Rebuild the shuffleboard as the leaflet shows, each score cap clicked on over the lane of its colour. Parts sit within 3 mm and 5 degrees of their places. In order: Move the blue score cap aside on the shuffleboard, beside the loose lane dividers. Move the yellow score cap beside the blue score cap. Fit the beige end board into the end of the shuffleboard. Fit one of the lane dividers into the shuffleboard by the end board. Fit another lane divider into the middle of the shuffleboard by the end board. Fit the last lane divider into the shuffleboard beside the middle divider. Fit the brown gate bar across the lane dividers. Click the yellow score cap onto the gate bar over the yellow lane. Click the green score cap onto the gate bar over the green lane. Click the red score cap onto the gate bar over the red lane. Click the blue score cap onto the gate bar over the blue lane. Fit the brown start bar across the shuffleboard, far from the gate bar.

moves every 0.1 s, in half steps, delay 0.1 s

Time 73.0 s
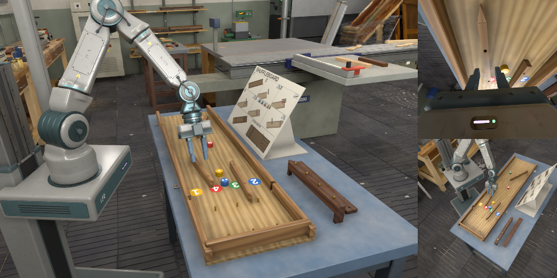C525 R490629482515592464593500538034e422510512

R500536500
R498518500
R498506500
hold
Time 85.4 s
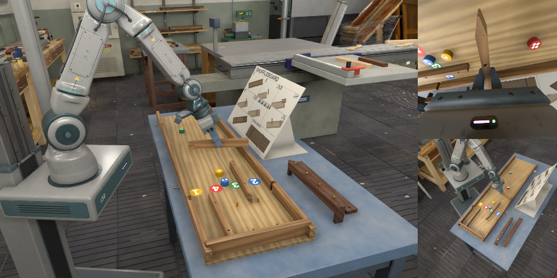C525 R508623500542591501498500600013e428503487

R526502360498568500500
R526500360498568500500
R526500360498568500500
R524500362500568500500e549526494
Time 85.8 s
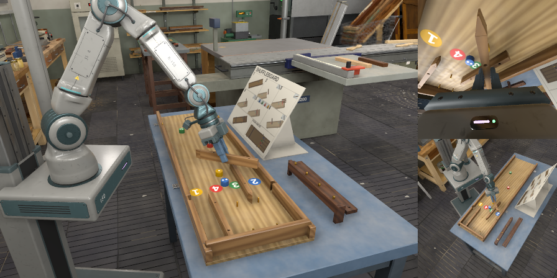C525 R513623471538591481544500590013e432505489

R524500364500568500500e555530487
R522500361500568500500
R521504367498566500500
R518512385498558500500
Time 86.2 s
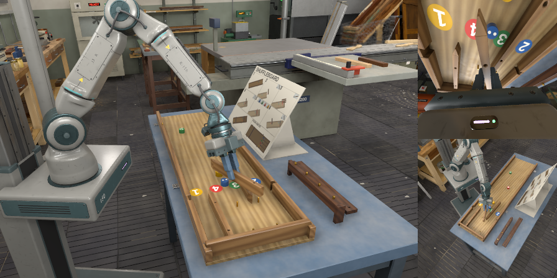C525 R518623443524591466581500558013e443511487

R515520407500546500500
R509528440500530500500
R503530470500514500500
R502520492
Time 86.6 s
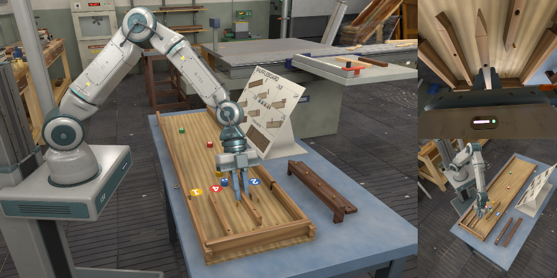C525 R521627423511591460596500528013e455520484

hold
hold
R500500502
hold
hold
